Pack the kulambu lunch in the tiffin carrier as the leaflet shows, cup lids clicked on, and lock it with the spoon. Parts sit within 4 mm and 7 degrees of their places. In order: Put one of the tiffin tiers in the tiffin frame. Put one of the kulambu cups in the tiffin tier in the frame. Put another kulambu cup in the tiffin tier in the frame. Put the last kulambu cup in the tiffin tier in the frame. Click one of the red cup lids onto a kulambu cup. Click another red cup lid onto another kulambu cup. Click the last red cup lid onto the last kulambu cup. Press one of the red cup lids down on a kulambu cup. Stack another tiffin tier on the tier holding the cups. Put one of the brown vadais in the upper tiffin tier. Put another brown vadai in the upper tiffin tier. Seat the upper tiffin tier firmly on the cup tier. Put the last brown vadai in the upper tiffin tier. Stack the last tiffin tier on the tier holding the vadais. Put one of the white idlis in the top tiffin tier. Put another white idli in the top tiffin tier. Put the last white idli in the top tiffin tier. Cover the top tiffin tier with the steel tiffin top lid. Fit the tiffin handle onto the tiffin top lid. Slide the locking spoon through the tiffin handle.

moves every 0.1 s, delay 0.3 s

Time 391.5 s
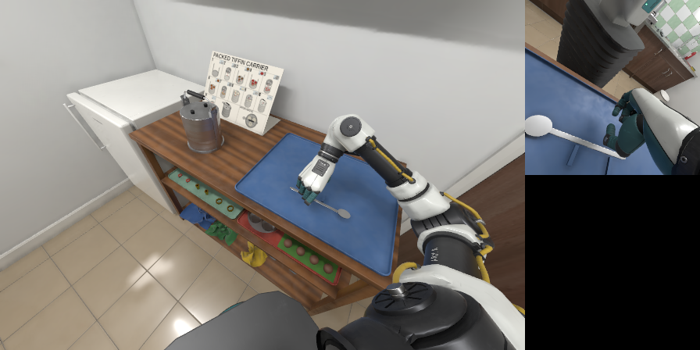C547 R544611328500600500437500422007t517531607i518563608m506543574r490540566l479539560e601581288 E475540

B482474516
B484477515
B486480513
B489483511
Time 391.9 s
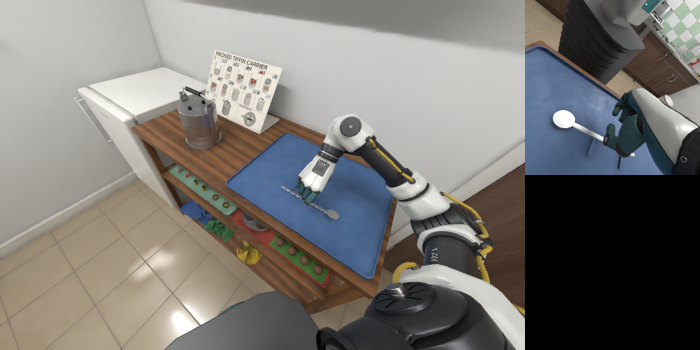C547 R544611328500600500437500422007t517531607i518563608m506543574r490540566l479539560e600581287 E475540

B491487509
B493490506
B496494504
hold
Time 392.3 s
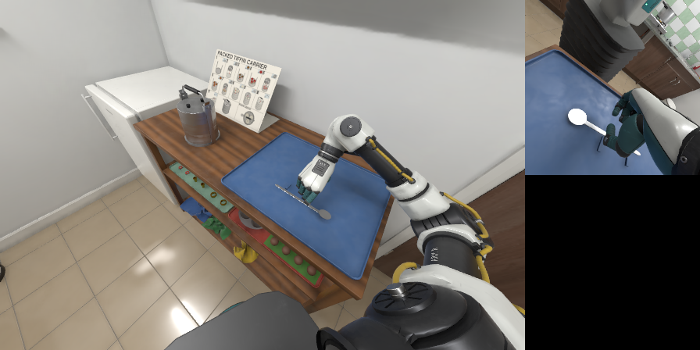C547 R543611328500600500437500422007t517531607i518563608m506543574r490540566l479539560e600581288 E475540

hold
hold
hold
hold
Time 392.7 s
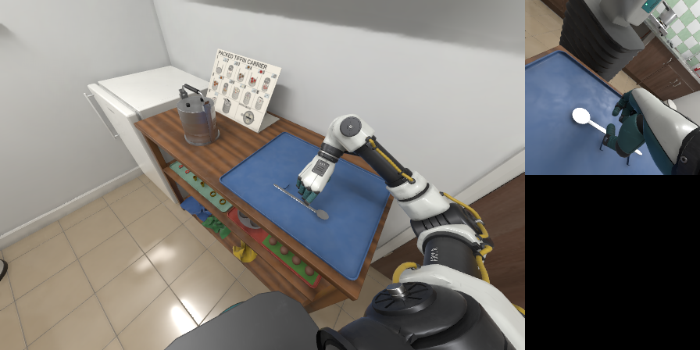C547 R543611328500600500437500422007t517531607i518563608m506543574r490540566l479539560e601581288 E475540

hold
hold
hold
hold
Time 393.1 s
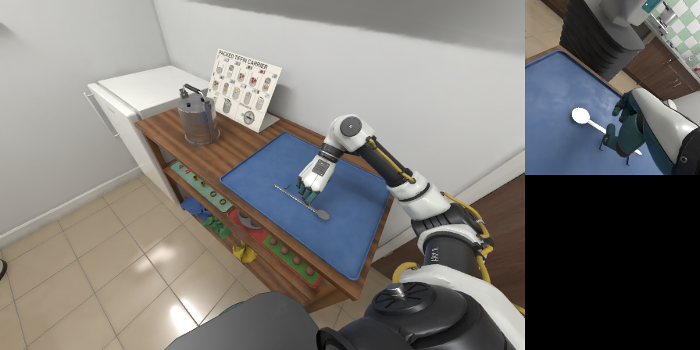C547 R544611328500600500437500422007t517531607i518563608m506543574r490540566l479539560e601581288 E475540

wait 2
R503507498
R507517497500501500500
R506521497
R504520497
R501518498
R500514499
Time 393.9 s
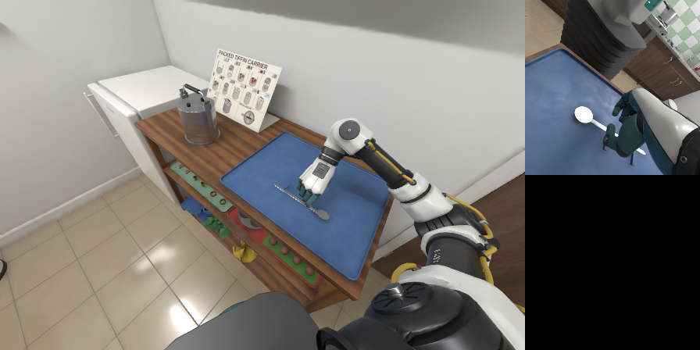C547 R545615327500600500437500423007t517531607i518563608m506543574r490540566l479539560e603580286 E475540

R499510499
R499507499
R499503499
hold
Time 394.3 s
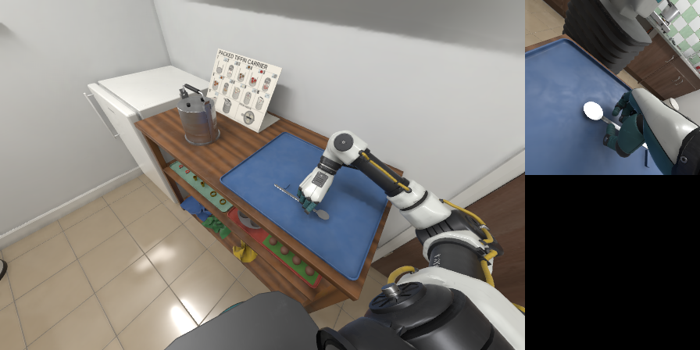C547 R546623327500600500436500423007t517531607i518563608m506543574r490540566l479539560e603583284 E475540

hold
hold
hold
hold
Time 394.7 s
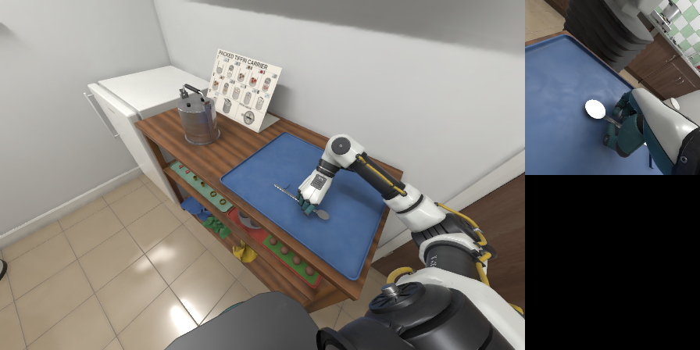C547 R546625327500600500436500423007t517531607i518563608m506543574r490540566l479539560e602585283 E475540

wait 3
Rt500505500i500495501
hold
hold
Ri501495500
Rt500501500i501495500
Rt500498500i501495500
Rt500499499i500499499
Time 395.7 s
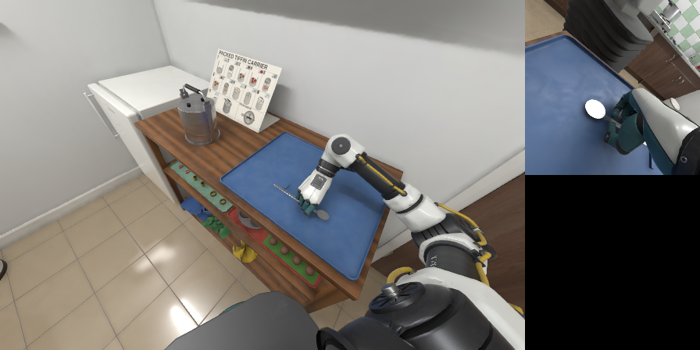C547 R546625327500600500436500423001t518535607i518559608m506543574r490540566l479539560e602585284 E475540

Rt500502498i500498498m500500499r500500498l500500499
R500499499m500500497r500500497l500500497
Rt500505498i500497499
Rt501505498i501496499m500500497r500500497l501500497
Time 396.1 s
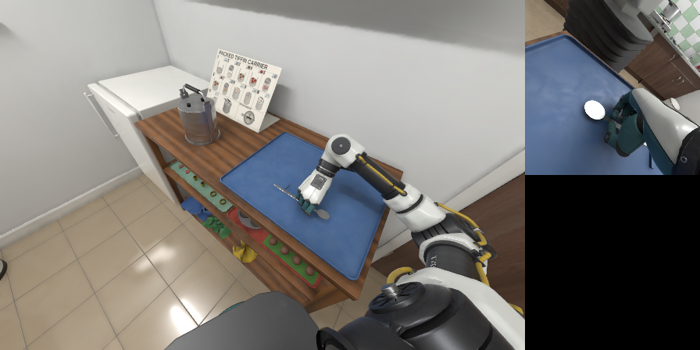C547 R546625327500600500436500423000t518534606i519555608m506543574r490540566l479539560e602585283 E475540

Ri501495498m500500497r500500497l501501498
Rt501506497i501494498m500500497l501501498
R500497499t501507496i501494497m500500497r500500497l500501498
R500494499t501508496i501493497m500500497l500500498
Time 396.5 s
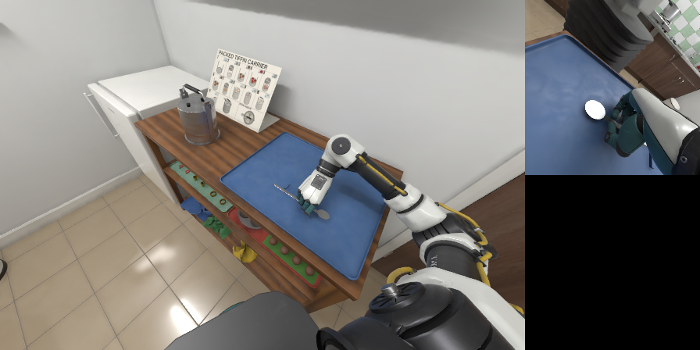C547 R546625327500600500436500423000t518535606i519556608m506543570r490540562l479539556e602585283 E475540

R499490499
R499485499m500500497r500501498l500501498
R500482500
R501479501500501500500
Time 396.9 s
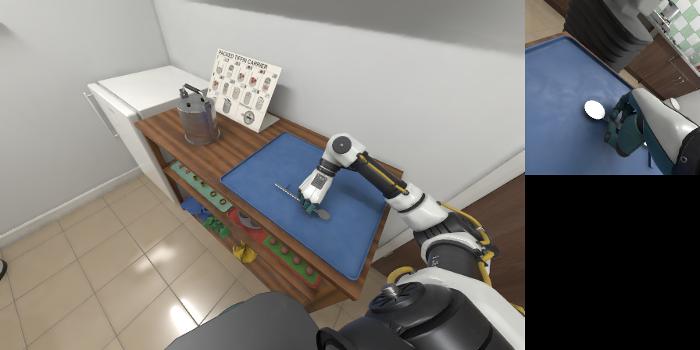C547 R546625327500600500436500423000t518535606i519555608m506543567r490540559l479540554e603584283 E475540

R502478504500504500500m500501499r500501499l500501499
R502478509500507500500
R501480513500510500500
R499482516500512500500m500501499r499501499
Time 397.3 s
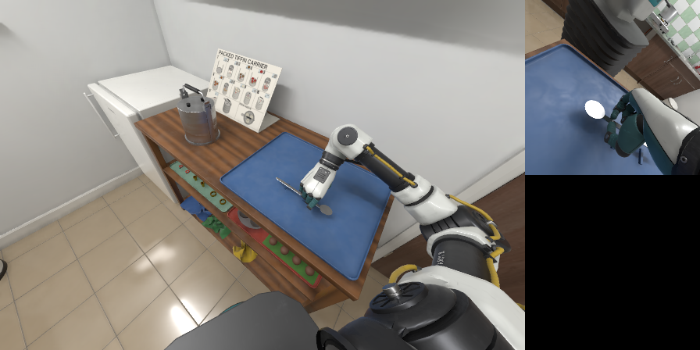C547 R547617328500600500435500424000t518535606i519555608m506543564r490541557l478541552e604580285 E475540

R498483518500514500500
R496484519500515500500
R495484519500516500500
R493485519500517500500
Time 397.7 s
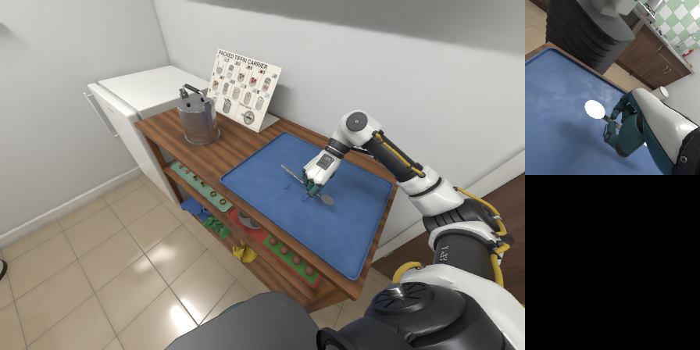C547 R547609334500600500424500434000t518535606i519555608m506545563r490542556l478542551e604576287 E475540

R492486520501518500500
R492488519501518500500
R492488518500519501500
R491489518500519501500
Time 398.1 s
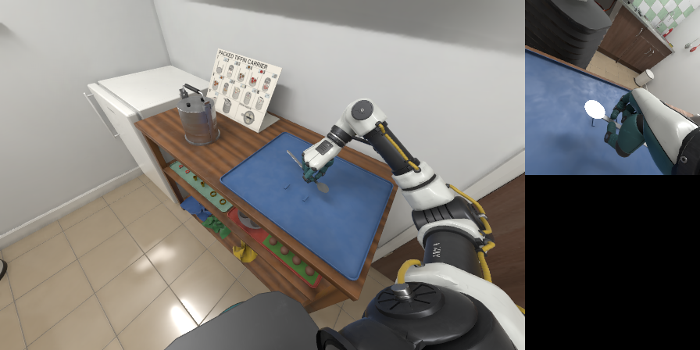C547 R545604342500600499411500454001t518535606i519555608m506545563r490542556l478542551e601578290 E475540

R491489517501518500500
R490490516501518500500
R490490516501518500500
R490491516500518500500
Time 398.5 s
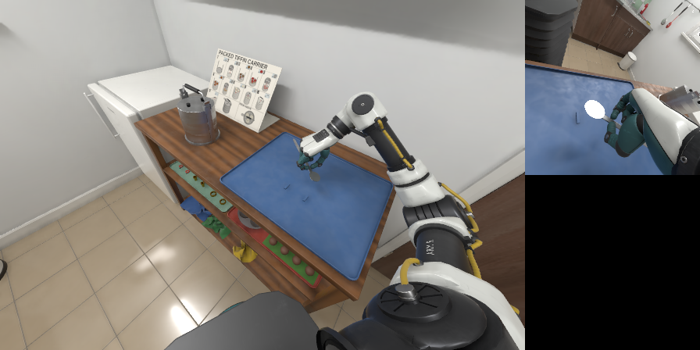C547 R542600351499600499402499480001t518535606i519555608m506545563r490542556l478542551e598580293 E475540

R490491515500518500500
R490492514501518500500
R489492514501518500500
R489491514501518500500
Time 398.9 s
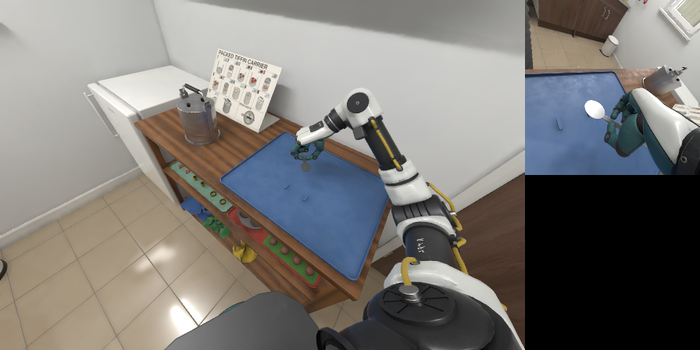C547 R538596358499600499400499507001t518535606i519555608m506545563r490542556l478542551e594583295 E475540

R488492513500518500500
R488492513500518500500
R488493513501518500500
R488493513501518499500
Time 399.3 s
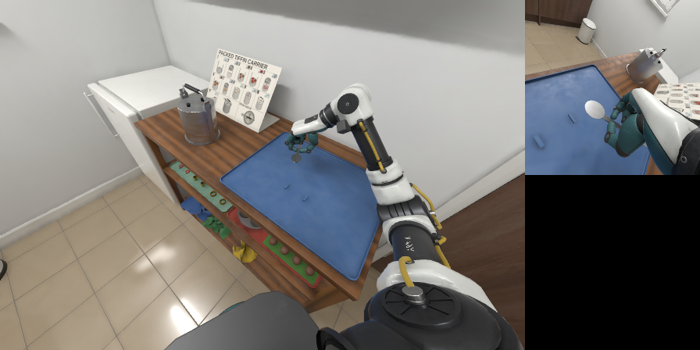C547 R534594365499600500405499533001t518535606i519555608m506545563r490542556l478542551e588588298 E475540

R488493512501518499500
R487493512500518500500
R487493511500518500500
R486493511500518499500
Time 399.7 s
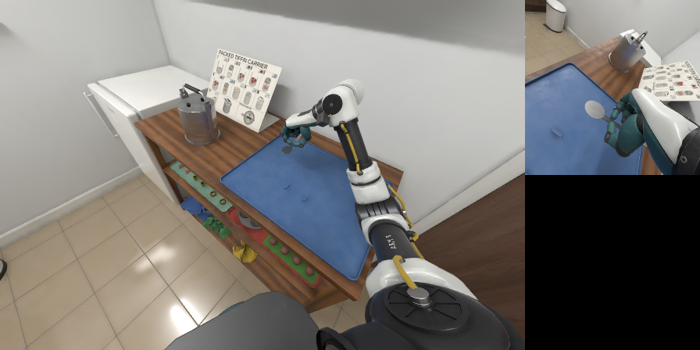C547 R529591371499600500417499556000t518535606i519555608m506545563r490542556l478542551e577593302 E475540

R485493511501519499500
R484493510501519499500t501508497i502493495r500501499
R484494509500518499500
R484494508500518499500
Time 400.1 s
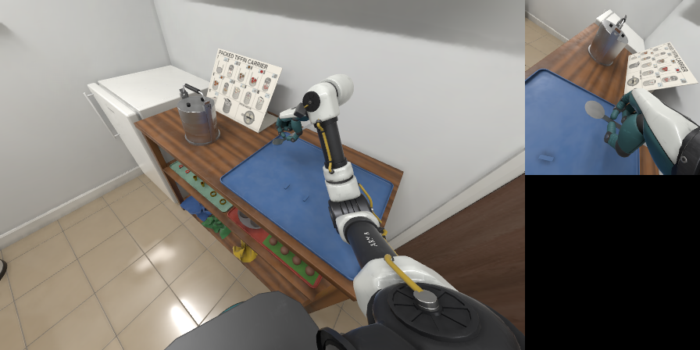C547 R524589376499600500435499576001t518535606i519555608m506545563r490542556l478542551e562598306 E475540

R483495507500518499500
R481496506500518499500
R480497503500518499500
R479499499501518499500
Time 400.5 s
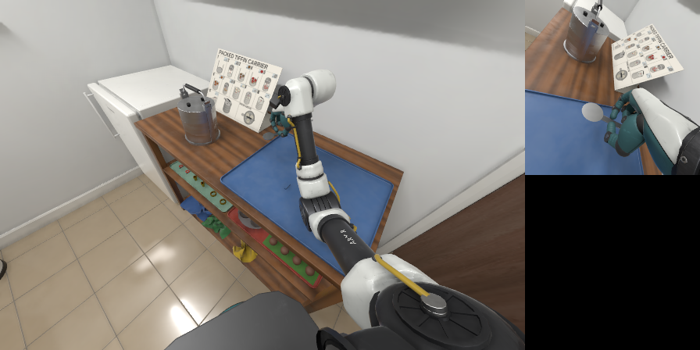C547 R518587381499600501458499591000t518535607i520555607m506545563r490543556l478542551e542599309 E475540

R481502493501518499500
R484505488500518500500t501508495i500495498
R489508484500518500500
R494511481500518499500
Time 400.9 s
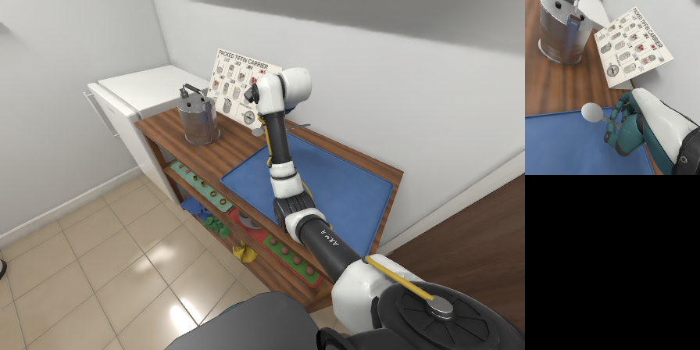C547 R509587382500600501484499599000t518534608i520554606m506545563r490543556l478542551e525599308 E475540

R498512481500518499500
R500512481500517500500i500496499
R502512482499515500500
R504512483499514500500
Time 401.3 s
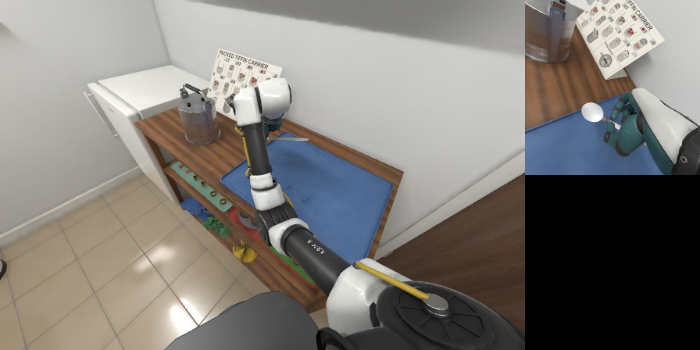C547 R506592375500600501510499599000t518534608i520553606m506545563r490543556l478542551e513603301 E475540

R505511484500513499500t501509494i500497500
R505511485500512499500
R505511486499511500500
R506509488499509500500t501510493
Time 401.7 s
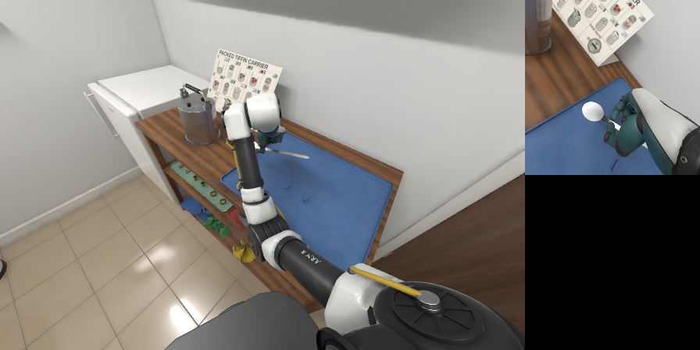C547 R507597368499600501532500595000t518534608i519553606m506545563r490543556l478542551e508607294 E475540

R506509489500507500500
R505508490500506500500t500508495i501493496
R504506491500505499500
R503504493500504499500t501506497
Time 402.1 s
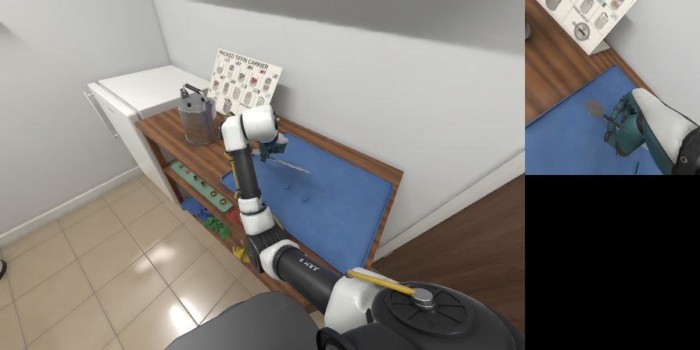C547 R509602364500600500545500590000t518535607i518556609m506545563r490543556l478542551e507611289 E475540

R502502495500503500500
R501500497
Rt500506498i502491494
hold
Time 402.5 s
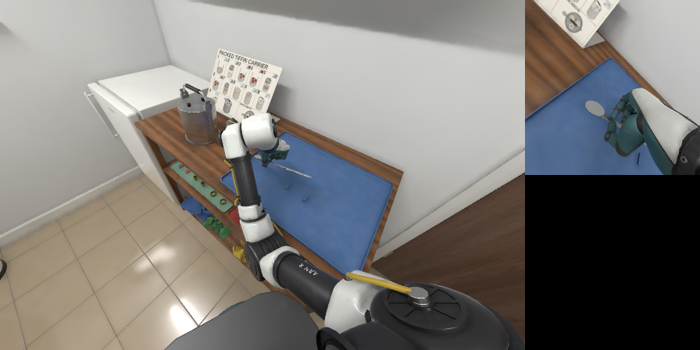C547 R511605360500600500552500586000t518536605i518557610m506545563r490543556l478542551e507614285 E475540

hold
B498501495
B491504481
B484508464
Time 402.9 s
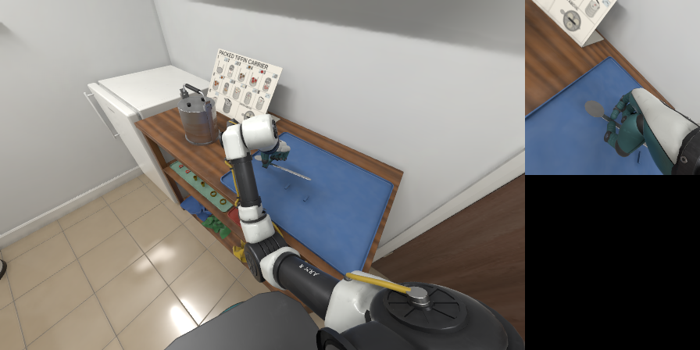C547 R511606360500600500552500585000t518535607i519556609m506545563r490543556l478542551e508614285 E475540

B480510454
B480510456
Rt500509495i501494497 B486506469
B494502487
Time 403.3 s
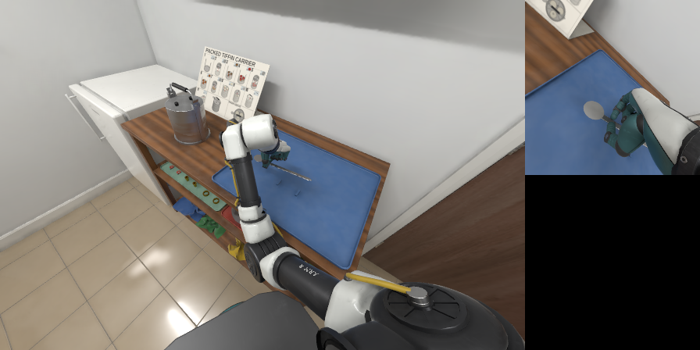C547 R512606359500600500552500585000t518535607i519555608m506545563r490543556l478542551e508614284 E475540

hold
hold
hold
hold
